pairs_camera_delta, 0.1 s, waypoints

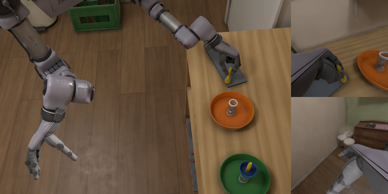R -257 194 912, 38 87 31, -92 40 -2, 96, tips 15 -12 123, 26 105 124, 5 106 125, -16 106 122, -40 102 103. L 343 -102 1320, 12 85 51, -99 8 9, 4, tips 15 -38 124, 21 -58 125, 5 -58 125, -11 -40 65, -27 -37 59. Base. Camera 1132, -8 -56 -82

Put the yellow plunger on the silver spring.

R: position x=+0 y=+0 z=+0 | L: position x=-3 y=-22 z=-33 rotation rx=+0.2 ry=+0.2 rz=+0.1 grip=-4 thumb thumb_x=+1 thumb_y=-16 thumb_z=-6 index index_x=-1 index_y=+8 index_z=-4 middle middle_x=+0 middle_y=+9 middle_z=-4 ring ring_x=+0 ring_y=+0 ring_z=-6 little little_x=+0 little_y=+0 little_z=-4 | base forward=+0 left=-1 turn_left=+0.1
